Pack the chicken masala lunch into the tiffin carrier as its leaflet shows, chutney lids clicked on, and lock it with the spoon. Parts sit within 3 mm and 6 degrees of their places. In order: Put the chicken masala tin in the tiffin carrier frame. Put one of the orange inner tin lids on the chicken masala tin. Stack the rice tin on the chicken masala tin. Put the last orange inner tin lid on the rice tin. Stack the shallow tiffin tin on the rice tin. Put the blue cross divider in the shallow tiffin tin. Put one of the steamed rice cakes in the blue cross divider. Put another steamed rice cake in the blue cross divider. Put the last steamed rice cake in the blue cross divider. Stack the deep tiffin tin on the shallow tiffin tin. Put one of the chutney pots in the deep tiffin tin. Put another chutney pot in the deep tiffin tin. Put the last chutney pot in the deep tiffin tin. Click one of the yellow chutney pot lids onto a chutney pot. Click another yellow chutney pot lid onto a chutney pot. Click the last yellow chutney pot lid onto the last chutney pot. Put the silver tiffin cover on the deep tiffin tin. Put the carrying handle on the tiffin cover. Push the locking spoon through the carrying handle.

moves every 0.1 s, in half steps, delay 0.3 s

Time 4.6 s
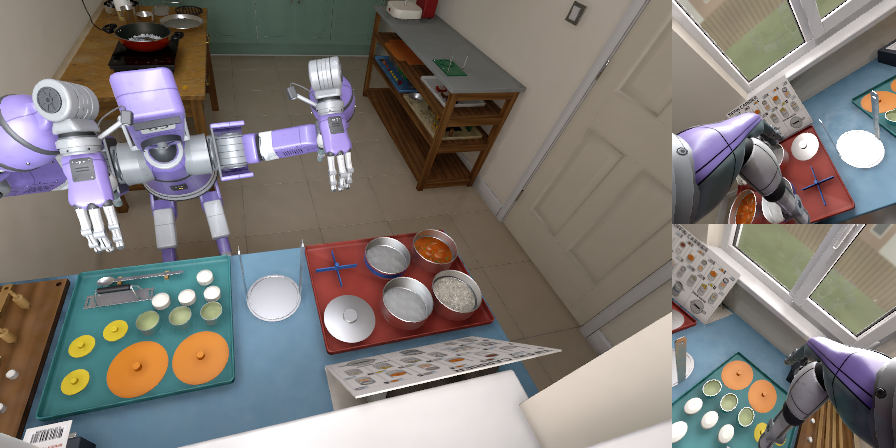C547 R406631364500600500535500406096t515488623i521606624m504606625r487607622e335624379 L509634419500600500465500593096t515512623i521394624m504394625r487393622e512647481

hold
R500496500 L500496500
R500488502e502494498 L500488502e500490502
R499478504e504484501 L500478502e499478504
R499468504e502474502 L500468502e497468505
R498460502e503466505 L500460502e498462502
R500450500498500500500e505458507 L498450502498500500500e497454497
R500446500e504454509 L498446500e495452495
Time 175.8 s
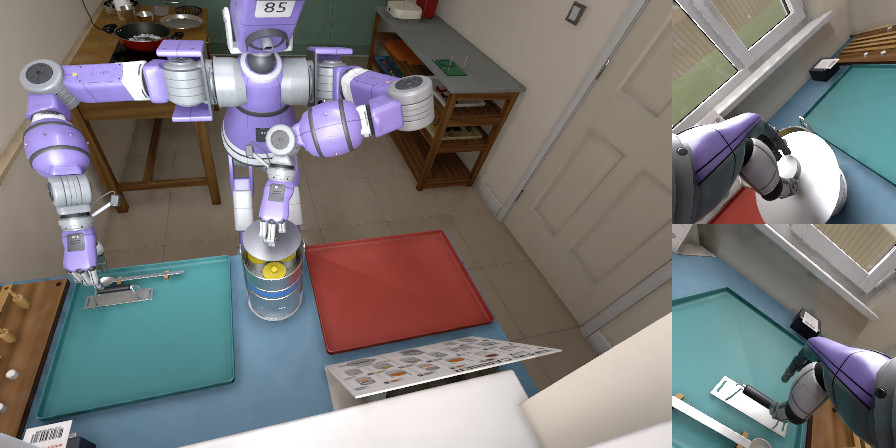C547 R374691370500600500523500403020t515522624i515572626m507543574r490540566e337614456 L477660389500600500507500600032t515478624i524430625m506430625r490458556e550587425

Rt500496501i501505501m499500505
Rt500486502i502515502m498505523
Rt500475500i505525500m498527543
Rt500472498i504526498m500551544
Rt500479497i503518496m502551526
Ri504509498m501537507
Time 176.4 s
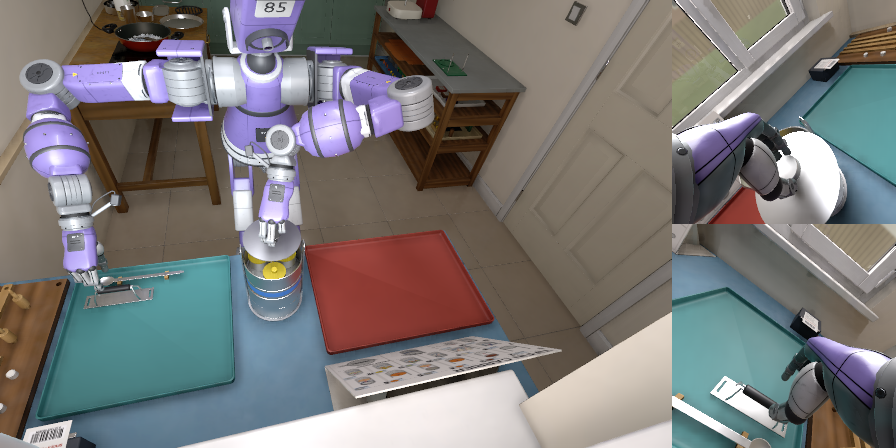C547 R374691370500600500523500403024t515520625i515575626m506543577r490540566e337614456 L477660389500600500507500600032t514478624i524430625m506430625r490457556e550587424

Rm501518500
hold
Ri501500500
hold
hold
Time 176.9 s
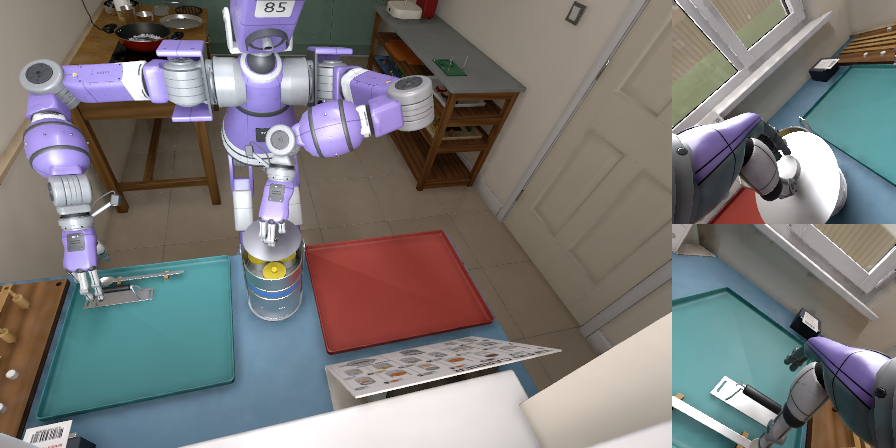C547 R374691370500600500523500403096t515489623i522606624m506601626r490540566e337614456 L477660389500600500507500600032t514478624i524430625m506430625r490457556e550587424

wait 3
R500502500t500507502i500497501m500498500 L500500490
Rt500513502i500491501m500492500 L501502478498498500500
R500504500t500515501i500488500m500488500 L505502462
R500504500t500511500i500490500m500488500 L508504455
R500504500t500508499i500491499m500488500 L509504461
R500504500t500510500i500489500m500488500 L505506477
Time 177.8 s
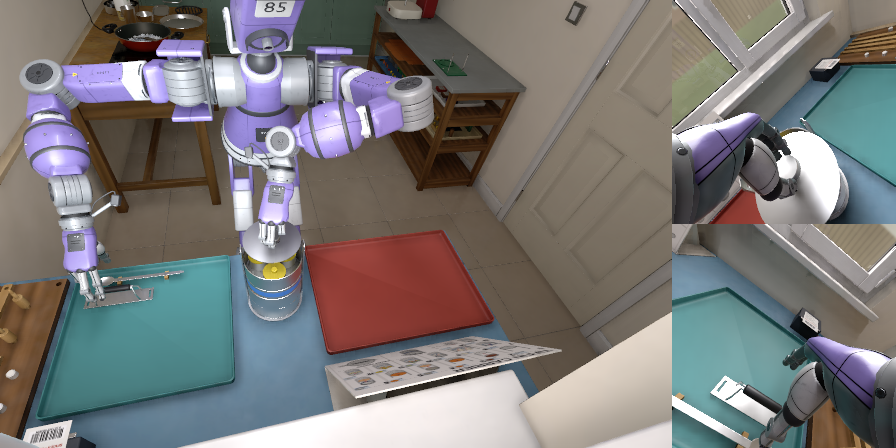C547 R374691370500600500523500403096t515491624i524603625m506605625r490540566e337614455 L477660388500600500507500600032t514478624i524430625m506430625r490457556e550588424

R500504500t500513500i500489500m500488500 L502506490
R500508500t500512500i500488500m500488500 L501510496t502481495
R504524501t500510500i500489500m500488500 L500510500e495502497
R506544501502500498500t500501500i500498500m500498500 L500512500t502485497i499507499m500508498e497502497
R506554501t501508498i500495499m500495498r500500498 Lt500495499i500502499m500503499e497502497
